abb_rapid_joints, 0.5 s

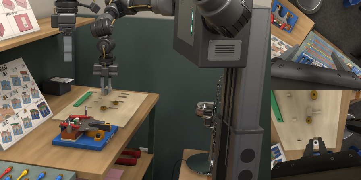R joints 84 51 -109 122 -71 -15 82, 397 -330 130, 0 0 -100, -97 24 0, 18. L joints 128 25 -128 88 -72 35 147, 572 272 422, 0 0 -100, 0 100 0, 110. Torso joints 866. Base. Camera 580 1498 665, -17 -95 -28, -99 16 3
T_ROB_R: MoveAbsJ [83.9,51.4,-109.3,121.7,-71.3,-15.4,82.0], vmax, fine, tool0;
T_ROB_R: g_MoveTo 17.6;
T_ROB_L: MoveAbsJ [128.2,25.0,-127.6,88.2,-72.1,34.7,147.2], vmax, fine, tool0;
T_ROB_L: g_MoveTo 110.0;
Set_torso [865.8];
Set_base [0.0,0.0,0.0];

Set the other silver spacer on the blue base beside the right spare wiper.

T_ROB_R: MoveAbsJ [89.7,29.3,-111.1,107.6,-69.7,-6.4,90.9], vmax, fine, tool0;
T_ROB_R: g_MoveTo 0.0;
T_ROB_L: MoveAbsJ [128.2,25.0,-127.5,88.3,-72.0,34.7,147.3], vmax, fine, tool0;
Set_torso [866.7];
